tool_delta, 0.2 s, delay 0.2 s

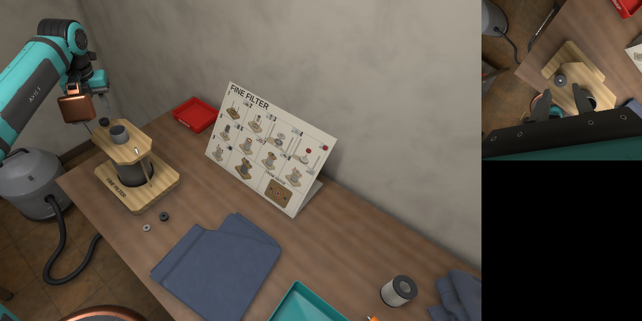R -420 556 659, 1 100 -1, 97 -1 24, 40. Base. Camera 1654, 1 76 65, 100 -1 0

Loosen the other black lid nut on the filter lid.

R505499512501501507500 B500500500
